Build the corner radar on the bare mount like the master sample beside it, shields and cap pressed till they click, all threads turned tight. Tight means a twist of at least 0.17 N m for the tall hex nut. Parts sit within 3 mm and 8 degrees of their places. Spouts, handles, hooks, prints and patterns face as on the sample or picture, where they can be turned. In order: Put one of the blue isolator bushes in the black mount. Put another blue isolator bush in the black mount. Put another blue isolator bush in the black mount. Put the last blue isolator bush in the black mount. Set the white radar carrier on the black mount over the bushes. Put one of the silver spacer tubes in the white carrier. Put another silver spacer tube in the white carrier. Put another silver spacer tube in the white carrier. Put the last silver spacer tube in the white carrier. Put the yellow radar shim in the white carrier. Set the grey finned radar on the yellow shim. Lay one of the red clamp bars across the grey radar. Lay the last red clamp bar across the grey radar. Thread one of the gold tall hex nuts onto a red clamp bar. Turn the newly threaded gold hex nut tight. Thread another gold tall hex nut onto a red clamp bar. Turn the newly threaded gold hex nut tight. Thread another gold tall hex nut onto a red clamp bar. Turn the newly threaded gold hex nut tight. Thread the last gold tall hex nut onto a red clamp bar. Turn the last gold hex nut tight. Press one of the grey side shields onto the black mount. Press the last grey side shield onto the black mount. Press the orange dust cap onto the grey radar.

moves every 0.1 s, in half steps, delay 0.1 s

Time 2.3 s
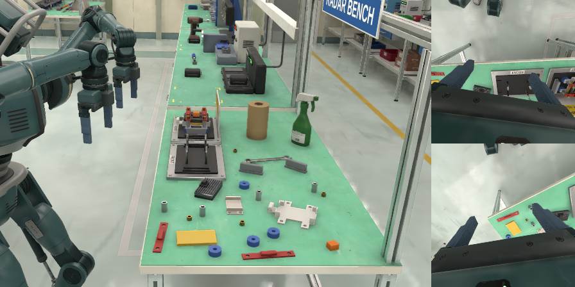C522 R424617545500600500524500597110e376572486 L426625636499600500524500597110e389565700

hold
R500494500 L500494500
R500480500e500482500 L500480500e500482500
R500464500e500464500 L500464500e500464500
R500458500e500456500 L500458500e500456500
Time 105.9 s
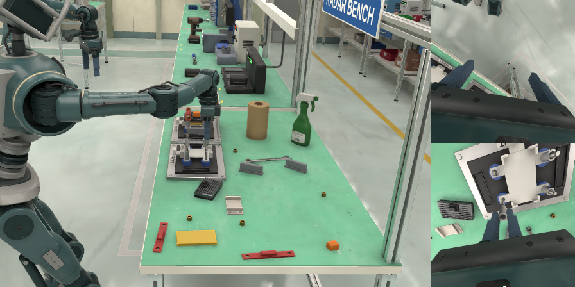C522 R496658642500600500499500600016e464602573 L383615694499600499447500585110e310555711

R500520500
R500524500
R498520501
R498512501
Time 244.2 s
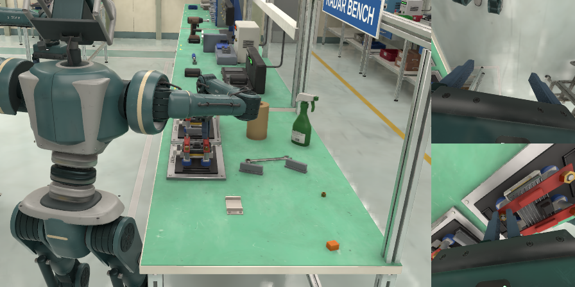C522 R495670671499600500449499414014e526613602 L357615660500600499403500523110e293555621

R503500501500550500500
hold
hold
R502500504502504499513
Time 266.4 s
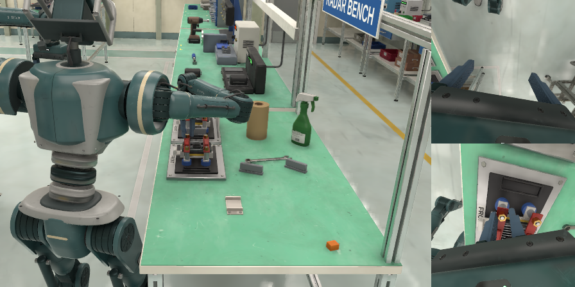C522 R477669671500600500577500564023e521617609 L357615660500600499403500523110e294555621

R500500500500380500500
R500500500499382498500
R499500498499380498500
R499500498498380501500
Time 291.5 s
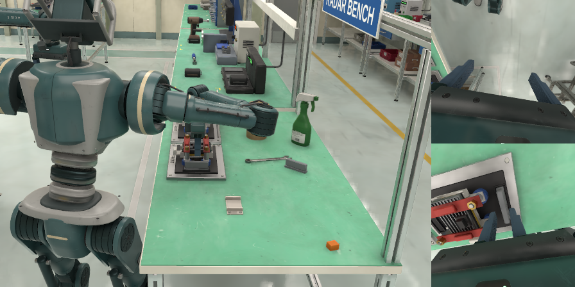C522 R489665630500600501502501400026e536612570 L357615660500600499403500523110e294555621

R551472510500512500500
R572494513498516501500
R587508518500520500500
R598516517500522500500
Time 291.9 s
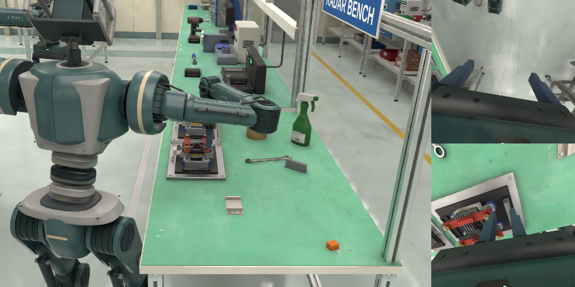C522 R503662633500600500491500400026e537608564 L357615660500600499403500523110e293555621

R600518518500522500500
R605520518500524500500
R606520520499524498500
R603518519499524498500
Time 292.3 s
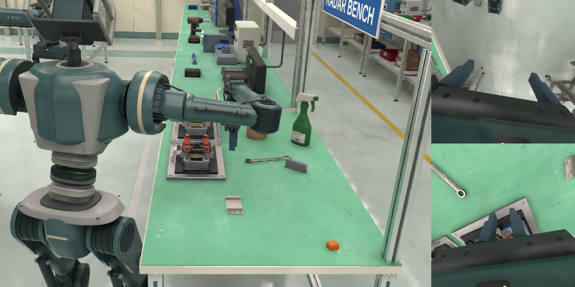C522 R525666637499600500474500403026e537608562 L357615660500600499403500523110e293555621

R603518519502524499500
R604518521502524499500
R606518520501524497500e500508529
R607518522499522498500
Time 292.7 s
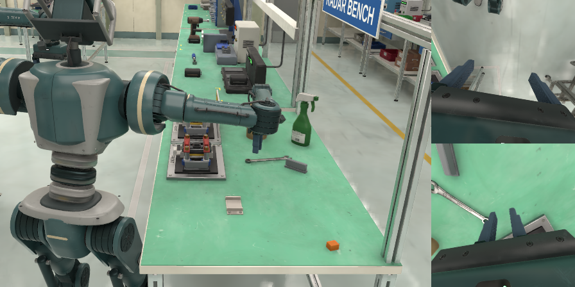C522 R547670640499600500457500410026e537609565 L357615660500600499403500523110e293555621

R606518520500522500500
R601518520502522499500
R592516520501522497500
R572512518501518497500
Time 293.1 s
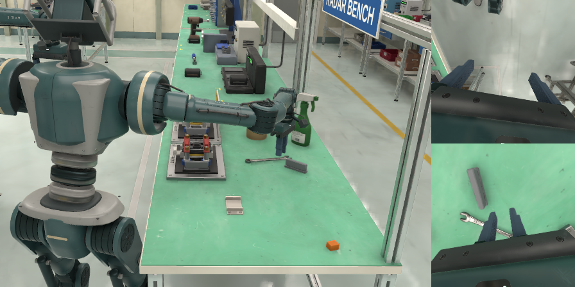C522 R569674644499600500443499418026e535613576 L357615660500600499403500523110e293555621

R550508513501512497500
R527504507
hold
R501500502500500500500
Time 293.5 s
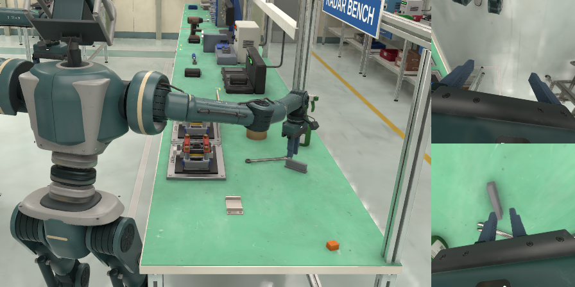C522 R576675646500600500439500421026e534614583 L357615660500600499403500523110e294555621

hold
hold
R508506503
R515514504
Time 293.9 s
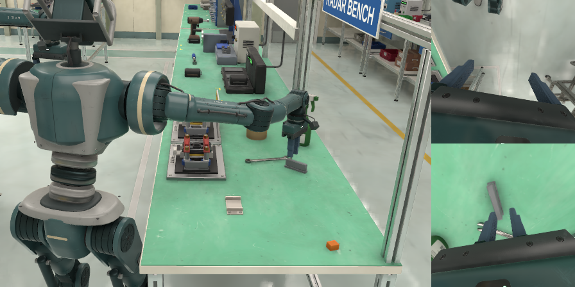C522 R576675646500600500439500421026e534614584 L357615660500600499403500523110e294555621

R520526506
R522534505
R515536504
R508536503
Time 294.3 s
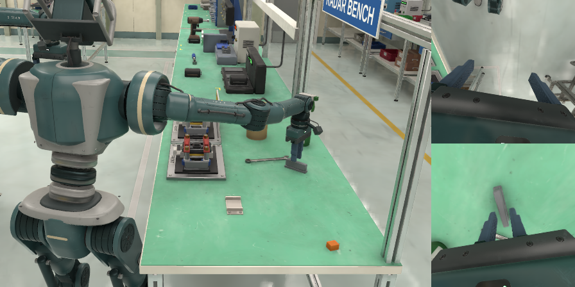C522 R580682647500600500439500421026e531617590 L357615660500600499403500523110e294555621

R503532501
R500524500
R500512500
hold
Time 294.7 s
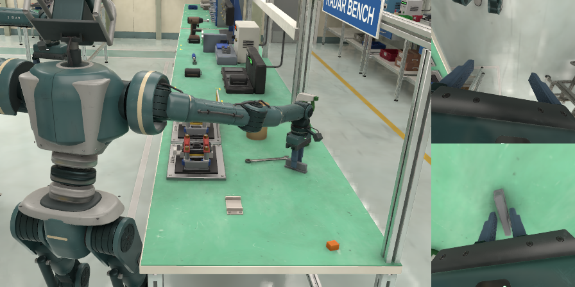C522 R580687647500600500439500421026e530619592 L357615660500600499403500523110e294555621

hold
R500500500500500500474
hold
hold
hold
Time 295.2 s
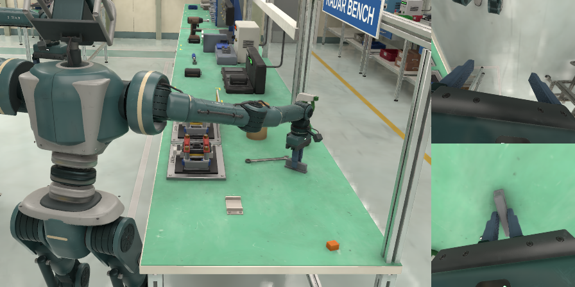C522 R580687647500600500439500421013e530619592 L357615660500600499403500523110e294555621

R500498500
R500488500
R498472501
R493452503500494500500
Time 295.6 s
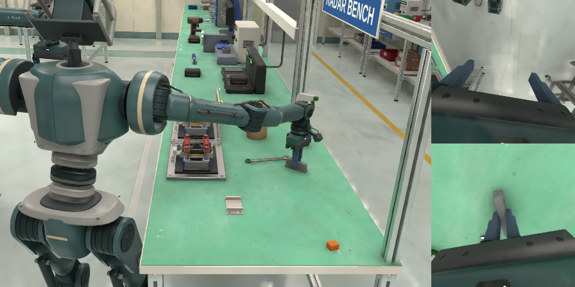C522 R580685647500600500439500421012e531618591 L357615660500600499403500523110e294555621

R483438510500490500500
R465446525500486500500
R445462538500486500500
R428476550500484500500
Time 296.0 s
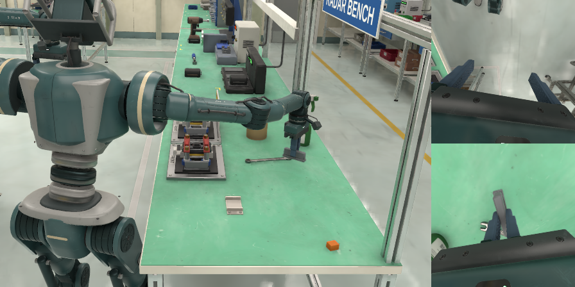C522 R575674651500600500446500416012e532614588 L357615660500600499403500523110e294555621

R417484555500482500500
R411486560500480500500
R409486561500480500500
R406486558498480501500
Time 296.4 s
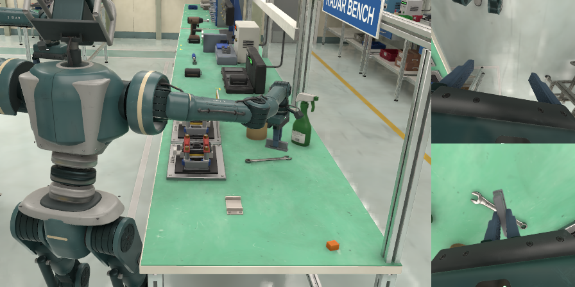C522 R557670663501600500457500410012e531615592 L357615660500600499403500523110e294555621

R405486552498480501500
R401486547501480502500
R400484541501480502500
R398484536501480502500
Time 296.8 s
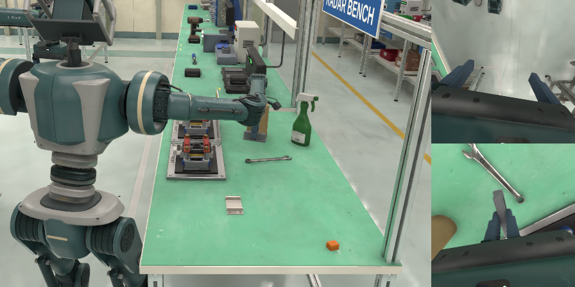C522 R537667673500600500471500404012e528615599 L357615660500600499403500523110e294555621

R396484532500480500500
R394486524500480500500
R393486520500480500500
R393486516500482500500e480494533
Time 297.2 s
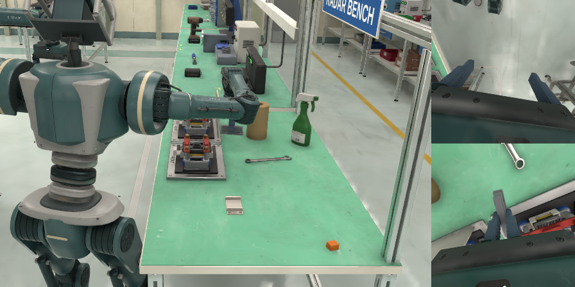C522 R514664680500600500486500401012e524616605 L357615660500600499403500523110e294555621

R397486514498482501500e476496535
R403486513501482502500
R411488512501482502500
R435490507500488500500
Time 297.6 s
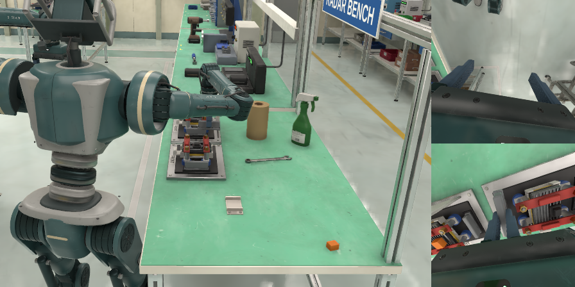C522 R492661683500600500499500400012e518616613 L357615660500600499403500523110e294555621

R460494505498494501500
R482498504
hold
hold
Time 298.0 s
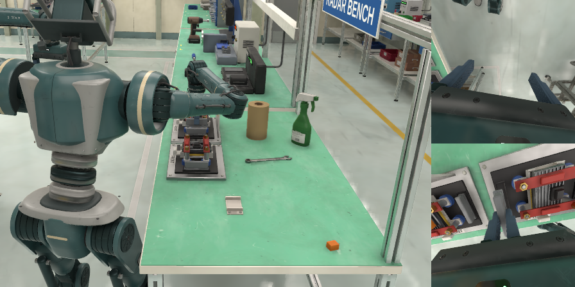C522 R485660683500600499504499400012e516616615 L357615660500600499403500523110e294555621

hold
R502510499
R502524499
R500544500
R499558498
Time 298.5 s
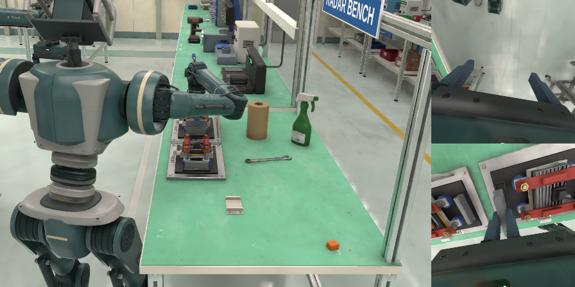C522 R485663683500600500503500400012e516618615 L357615660500600499403500523110e294555621

R499564498
R502562499
R500548500
R500534500
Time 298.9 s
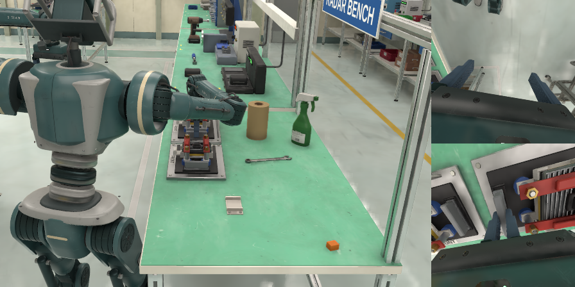C522 R485677683500600499503499400012e515623614 L357615660500600499403500523110e294555621

R500522500
R500518500
hold
R500504500
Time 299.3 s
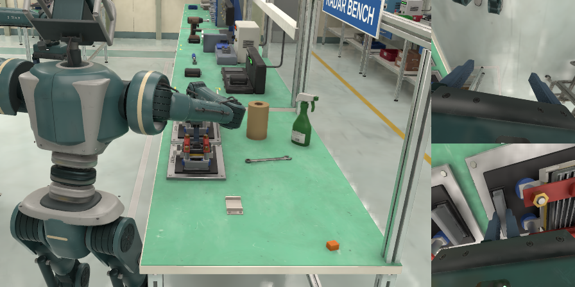C522 R485681683500600500503500400012e515625614 L357615660500600499403500523110e294555621

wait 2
R500512500
R500522500
R500534500
R500544500
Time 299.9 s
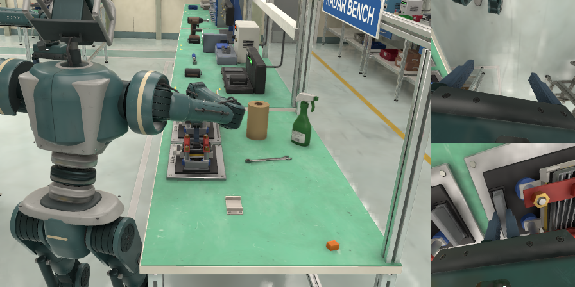C522 R485681683500600500503500400012e515625614 L357614660500600500403500523110e294555621

R502546499
R502544499
R502534499
R502524499
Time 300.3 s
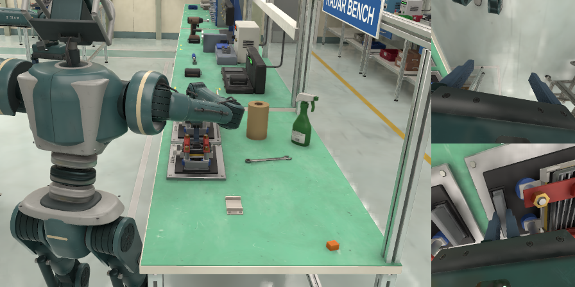C522 R485681683500600500503500400012e515625614 L357615659500600500403500523110e293555621

R500514500
R500504500
R500500500
hold
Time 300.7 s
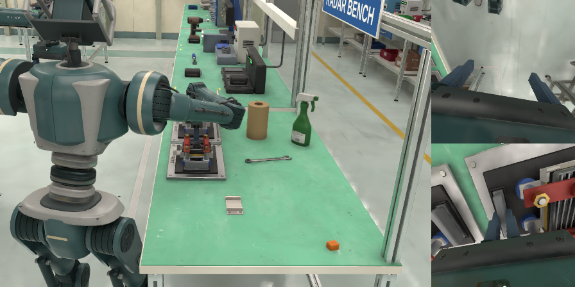C522 R485681683500600500503500400012e515625613 L357615660500600499403500523110e294555621

R500498500
hold
hold
hold
R500496500
R500494500
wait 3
R500496500
R500500500
hold
hold
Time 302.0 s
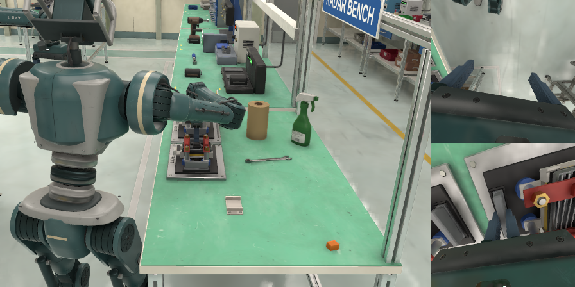C522 R485681683500600500503500400012e515625613 L357615660500600499403500523110e294555621

hold
R500500500500500500514
hold
hold
hold
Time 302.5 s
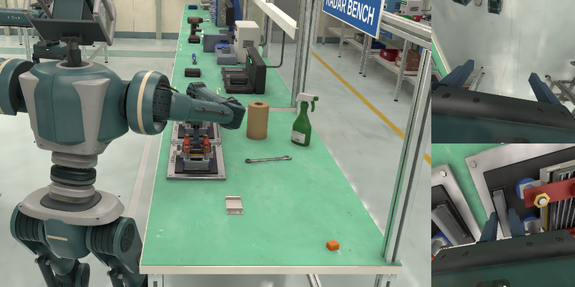C522 R485681683500600500503500400026e515625613 L357615660500600499403500523110e294555621

R500494500
R500482500
R500462500
R502436499
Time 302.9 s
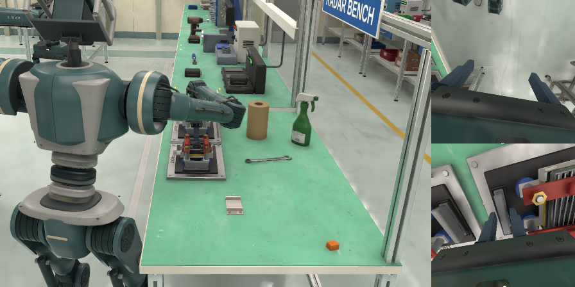C522 R485677683500600500503500400026e515623614 L357615660500600499403500523110e294555621

R505422496
R508424490500498500500
R518442477
R534464458500498500500
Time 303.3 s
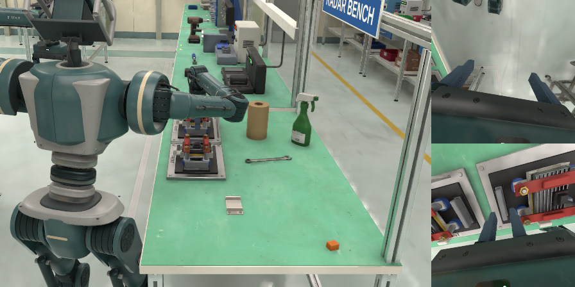C522 R487662681500600500504500400026e519617612 L357615660500600499403500523110e294555621

R548488441500496500500
R559502427500494500500
R567508419498494501500
R569510416498494501500
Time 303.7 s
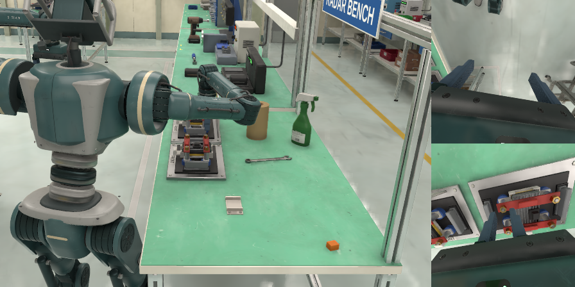C522 R499661667500600500508500400026e529616597 L357615660500600499403500523110e294555621

R569510416500494500500
R569510416499494498500
R569510416497494499500
R568510418498494501500
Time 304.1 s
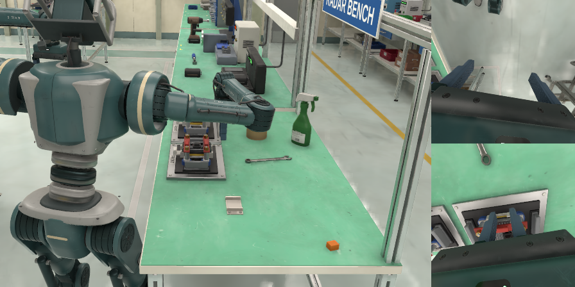C522 R514663649500600500512500401026e536612576 L357615660500600499403500523110e293555621

R569510416
R569508414500496500500
R567508415500494500500
R566510413498494501500
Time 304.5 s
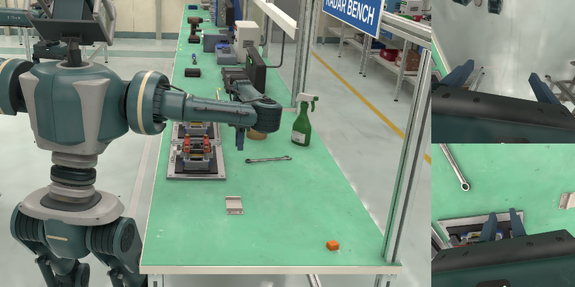C522 R529665631500600501516501401026e537604555 L357615660500600499403500523110e293555621

R561510413498494501500
R562508410500494500500
R558508410500494500500
R555510409500494500500e472464434
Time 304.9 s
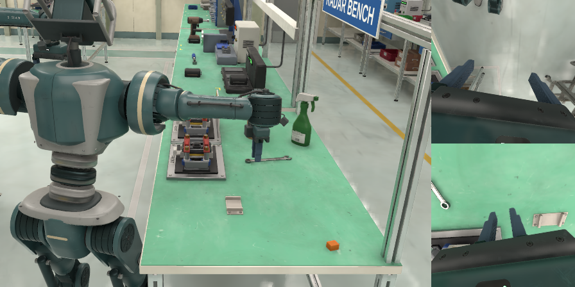C522 R542667612499600500520500402026e532593538 L357615660500600499403500523110e294555621

R554510407500494500500e469468437
R553510408500494500500e469468446
R553510404
R551508404500496500500
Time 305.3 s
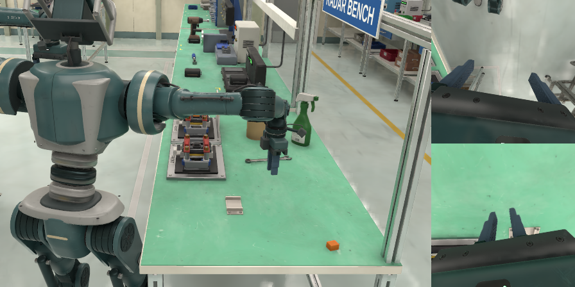C522 R554669591500600500524501403026e526586526 L357615660500600499403500523110e293555621

R548508403500494500500
R546510402500494500500
R546510402500494500500
R546510402500494500500e479498474
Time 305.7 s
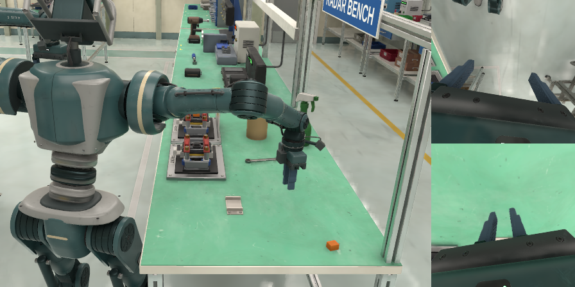C522 R564671570500600501528501404026e520582519 L357615660500600499403500523110e293555621

R545510401497494499500e479502474
R544510403499494498500e483508477
R545508401500494500500e487510482
R546510402500494500500e494516487
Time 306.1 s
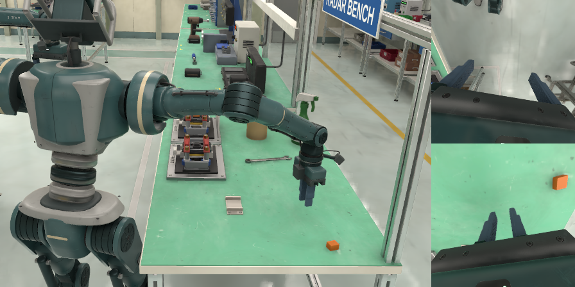C522 R574673549500600500532500405026e516583514 L357615660500600499403500523110e293555621

R545510405500494500500e498522490
R540510414500494500500
R531508429
R522504453
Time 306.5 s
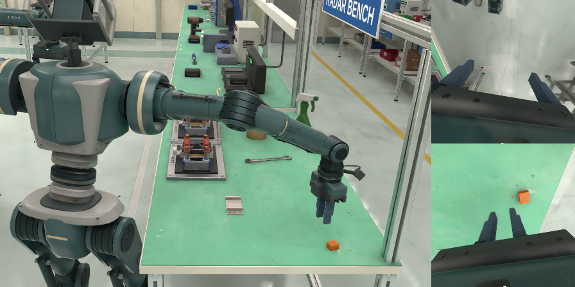C522 R583675531500600500535500406026e516588513 L357615660500600499403500523110e293555621

R513502475500498500500
hold
hold
hold
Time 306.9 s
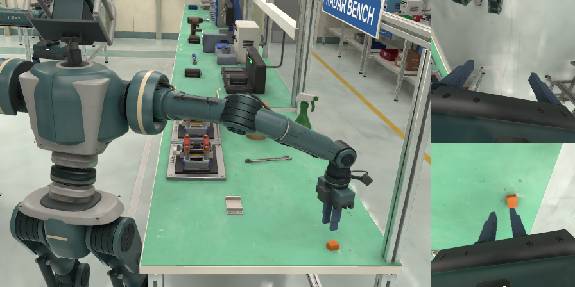C522 R584675528500600501536501407026e516589513 L357615660500600499403500523110e293555621

R504508494499500498510
R508518488499502498500
R511534482
R514544478500504500500
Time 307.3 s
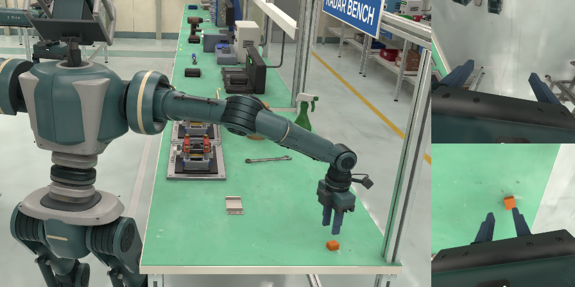C522 R586679525501600500535500406036e518591514 L357615660500600499403500523110e294555621

R511546482
R506540489
R502532495500500500500
R501524497
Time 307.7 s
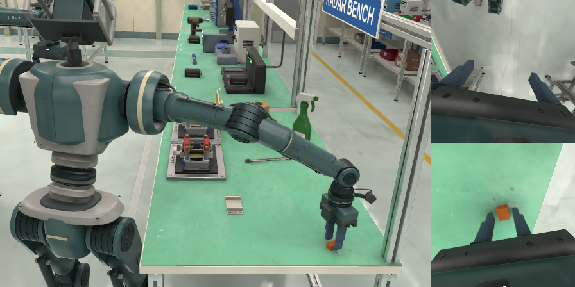C522 R587687522500600500534500406036e520597516 L357615660500600499403500523110e293555621

R500514500
hold
hold
hold
R500500500500500500464
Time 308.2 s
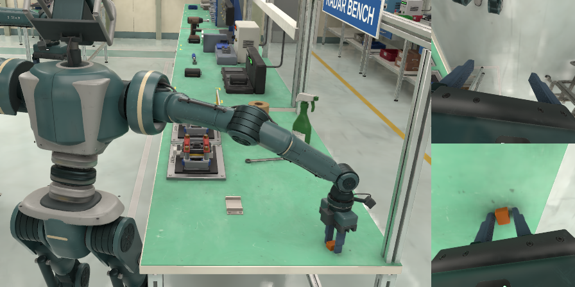C522 R587689522500600500534500406036e521597517 L357615660500600499403500523110e293555621

hold
hold
hold
R500498500
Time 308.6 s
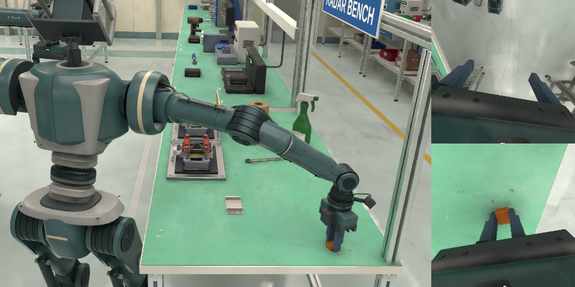C522 R587689522500600500534500406022e521597517 L357615660500600499403500523110e294555621

R500486500
R500470500
R499448503500502500500e488474488
R494432507e483470481
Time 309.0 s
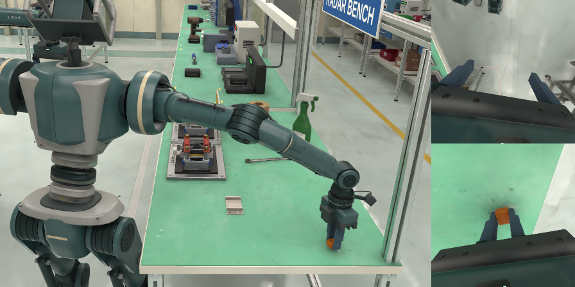C522 R587685522500600500534500406022e519594515 L357615660500600499403500523110e294555621

R481434522500504500500
R469448543500504500500
R454468563500504500500
R442484575500504500500
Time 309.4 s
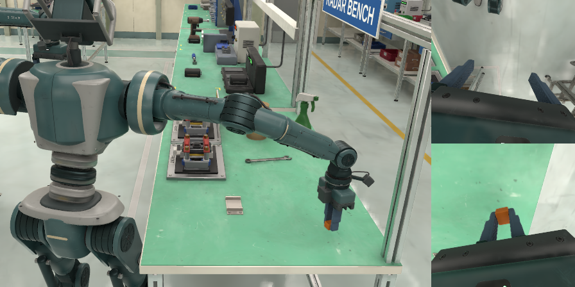C522 R582672529501600500531500405022e514585512 L357615660500600499403500523110e294555621

R435492584501506502500e484470494
R434494587501506502500
R432494588500506500500
R430492589500506500500
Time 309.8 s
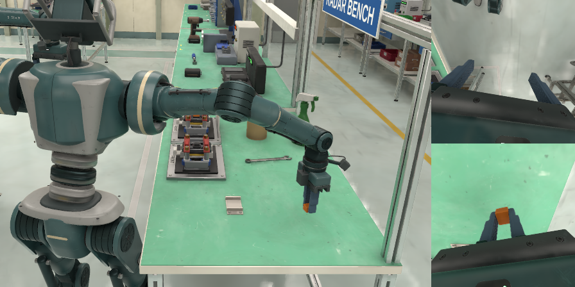C522 R569671547500600500528500404022e512578512 L357615660500600499403500523110e294555621

R429492591501506502500e506486513
R429494591501506502500e511492515
R432494588500506500500e515494519
R430492589500506500500e520498524
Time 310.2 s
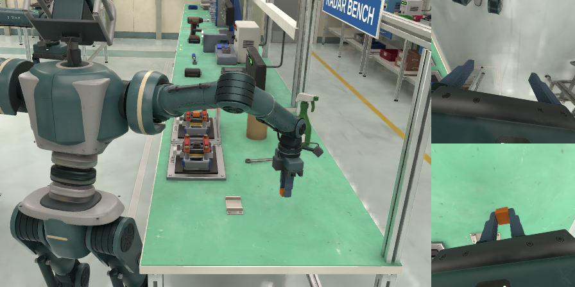C522 R554669566500600500524500403022e513575515 L357615660500600499403500523110e294555621

R430492589500506500500e526506528
R432494588500506500500e532512532
R432494588501506502500e537520538
R432494588501506502500e541530543
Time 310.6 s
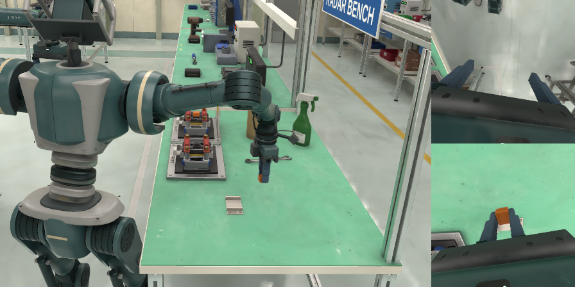C522 R539667585501600500519499402022e520577522 L357615660500600499403500523110e294555621

R433492590500506500500
R435492589500506500500
R433494590500506500500
R431494591502506499500
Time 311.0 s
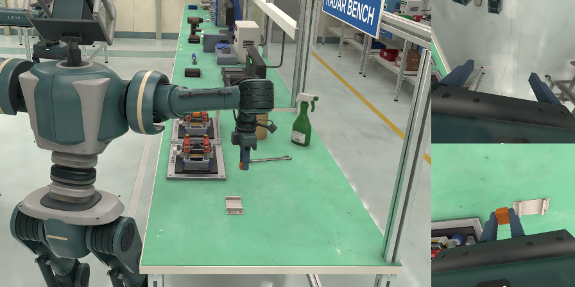C522 R524666604500600500515500401022e530587535 L357615660500600499403500523110e294555621

R431494591502506499500
R435492589502508499500
R433492590500508500500
R433494590500506500500
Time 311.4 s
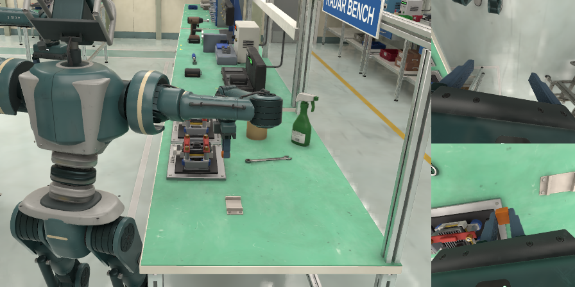C522 R509664623500600500510500401022e537605556 L357615660500600499403500523110e294555621

R433494590503506501500e495566619
R433492590503506501500
R437492584500504500500
R442496575500504500500
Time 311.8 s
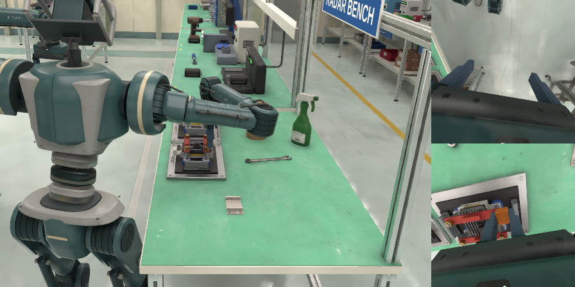C522 R495662642500600500506500400022e534617581 L357615660500600499403500523110e294555621

R458498557
R475498533502502499500
R489498514
hold
